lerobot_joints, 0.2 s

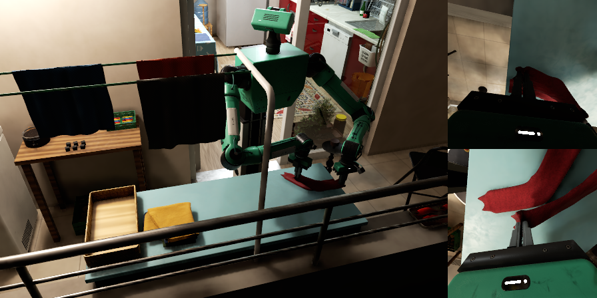R joints 52 19 -88 110 53 -92 -25, 396 6 887, -1 -1 -100, 91 41 -1, 3. L joints 42 35 -61 101 52 -94 44, 535 179 888, 0 1 -100, -17 -99 0, 4. Torso joints 771. Base. Camera 1483 -902 2013, -75 33 -58, 40 91 1
{"right_j1.pos": 52.5, "right_j2.pos": 19.3, "right_j3.pos": -88.2, "right_j4.pos": 110.0, "right_j5.pos": 53.3, "right_j6.pos": -92.2, "right_j7.pos": -24.8, "right_grip.pos": 3, "left_j1.pos": 41.8, "left_j2.pos": 35.4, "left_j3.pos": -60.7, "left_j4.pos": 100.7, "left_j5.pos": 52.3, "left_j6.pos": -93.9, "left_j7.pos": 44.4, "left_grip.pos": 3, "t1.pos": 771.2, "forward.pos": 0.0, "left.pos": 0.0, "turn_left.pos": 0.0}

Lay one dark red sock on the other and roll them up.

{"right_j1.pos": 51.8, "right_j2.pos": 18.7, "right_j3.pos": -89.6, "right_j4.pos": 111.8, "right_j5.pos": 52.4, "right_j6.pos": -92.6, "right_j7.pos": -22.2, "right_grip.pos": 2, "left_j1.pos": 40.1, "left_j2.pos": 36.8, "left_j3.pos": -60.9, "left_j4.pos": 104.3, "left_j5.pos": 51.7, "left_j6.pos": -94.3, "left_j7.pos": 46.3, "left_grip.pos": 3, "t1.pos": 772.0, "forward.pos": -0.1, "left.pos": 0.1, "turn_left.pos": 0.0}
